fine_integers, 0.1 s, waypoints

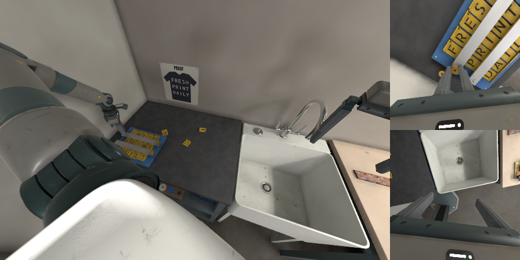R 504 -138 416, 0 0 -100, 0 -100 0, 128. L 256 778 47, 0 0 -100, -45 -90 0, 23. Base. Head 39 48. Camera 115 52 704, 52 42 -75, 63 -78 0
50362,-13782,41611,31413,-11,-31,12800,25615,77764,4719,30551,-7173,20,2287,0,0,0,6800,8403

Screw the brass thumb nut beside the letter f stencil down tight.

50399,-13824,41586,31422,-12,-17,12800,25590,77857,4742,28656,-12898,100,1301,3,3,1,6759,8404
